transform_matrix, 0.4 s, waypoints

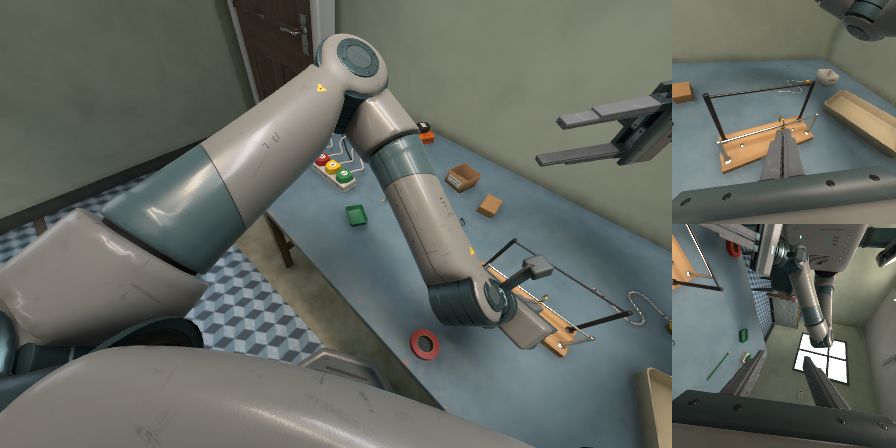R 581 -270 303, -23 94 -24, -9 22 97, 70. L 358 -314 90, 33 -75 -58, -78 -56 28, 2. Base. Camera 127 16 551, 57 16 -80, 26 -97 0
right matrix: -0.968 -0.092 -0.234 0.581 -0.249 0.221 0.943 -0.270 -0.035 0.971 -0.237 0.303; gripper: 0.070
left matrix: 0.529 -0.783 0.327 0.358 -0.364 -0.557 -0.747 -0.314 0.767 0.276 -0.579 0.090; gripper: 0.002
base: 0.000 0.000 0.000

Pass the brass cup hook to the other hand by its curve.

right matrix: -0.968 -0.092 -0.233 0.581 -0.249 0.223 0.943 -0.271 -0.035 0.971 -0.238 0.303
left matrix: 0.527 -0.792 0.309 0.365 -0.365 -0.539 -0.759 -0.317 0.767 0.288 -0.573 0.079; gripper: 0.003
